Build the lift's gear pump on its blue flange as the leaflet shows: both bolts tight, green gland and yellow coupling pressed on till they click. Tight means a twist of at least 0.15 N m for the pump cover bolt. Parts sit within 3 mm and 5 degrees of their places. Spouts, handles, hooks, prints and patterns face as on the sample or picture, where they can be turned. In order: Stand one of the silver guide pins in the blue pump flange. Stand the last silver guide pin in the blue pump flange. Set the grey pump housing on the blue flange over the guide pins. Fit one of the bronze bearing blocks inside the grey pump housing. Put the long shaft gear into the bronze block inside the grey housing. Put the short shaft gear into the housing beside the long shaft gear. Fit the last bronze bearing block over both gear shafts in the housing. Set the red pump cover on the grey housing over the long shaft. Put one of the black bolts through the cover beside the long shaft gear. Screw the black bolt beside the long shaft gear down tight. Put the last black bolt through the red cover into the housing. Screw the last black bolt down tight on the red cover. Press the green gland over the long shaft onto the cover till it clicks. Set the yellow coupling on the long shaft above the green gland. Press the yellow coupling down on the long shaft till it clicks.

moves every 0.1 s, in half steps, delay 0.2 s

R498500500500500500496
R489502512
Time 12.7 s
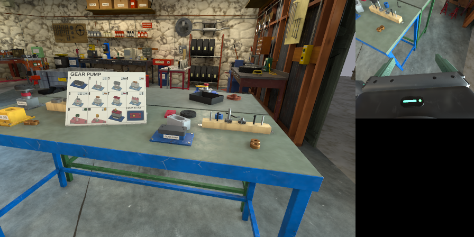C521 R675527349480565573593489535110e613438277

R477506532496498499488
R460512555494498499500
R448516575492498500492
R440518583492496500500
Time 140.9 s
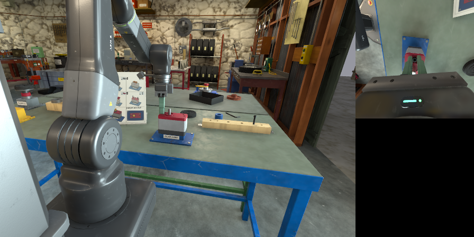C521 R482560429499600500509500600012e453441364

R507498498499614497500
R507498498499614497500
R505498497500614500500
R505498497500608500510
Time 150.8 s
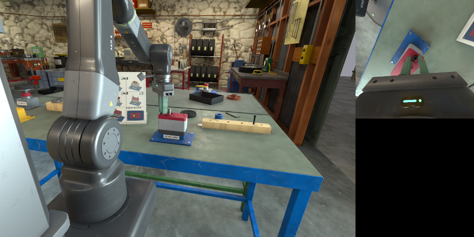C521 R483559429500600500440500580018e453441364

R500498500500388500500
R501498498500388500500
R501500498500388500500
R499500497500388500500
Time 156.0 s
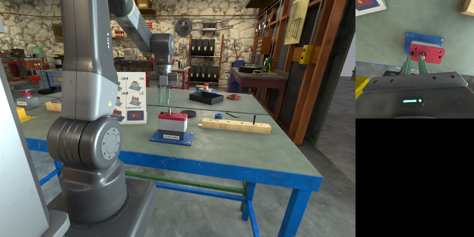C521 R485548429500600501600500508018e452440359

R592506521498432499500
R592510521500430500504
R591512518500430500500
R591512518501430498504
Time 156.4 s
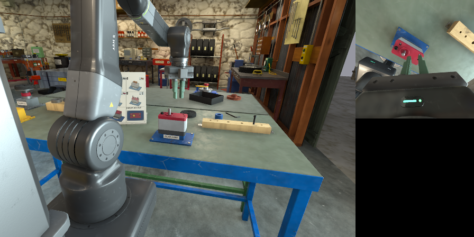C521 R502544433500600500587500549018e457441363

R590512520501428498500
R590512520501428498500
R591512518500430500500
R591510518500430500500
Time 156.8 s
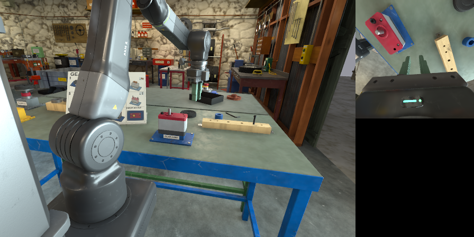C521 R521547437500600500551500586023e467445373

R590510520501430498500
R588512520503430499503
R589512518501430498500
R589510518501430498504
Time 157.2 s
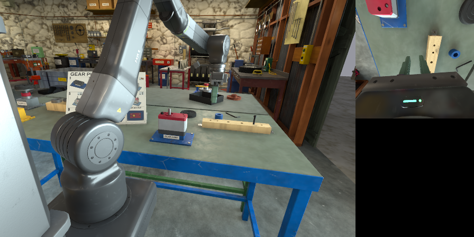C521 R541550442500600500502500600023e478452383

R588510520500430500500
R589510518500430500505
R589512518501430498500
R589510518501430498500
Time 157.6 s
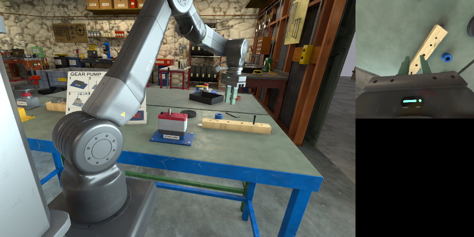C521 R561552446499600500452500588028e491461390

R588510520501430498500
R588512520500432500500
R582518518500434500503
R575524515503440499500
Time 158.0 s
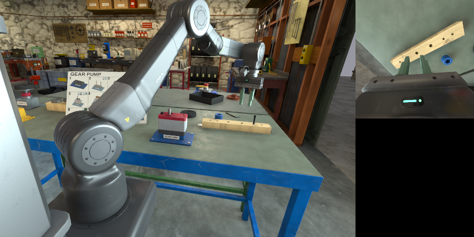C521 R580555451500600500415500553028e504475397

R548530509503460499500
R520534502501482498500
R504522501
hold
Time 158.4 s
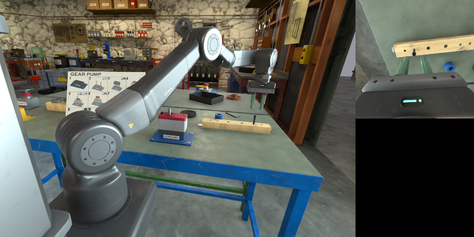C521 R594561454499600500402499519031e516491403

hold
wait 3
R497496497
hold
hold
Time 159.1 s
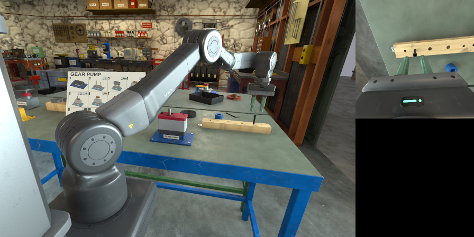C521 R594563454500600500402500519031e517493403

hold
R498514499
R496528499
R496534499
R496526499
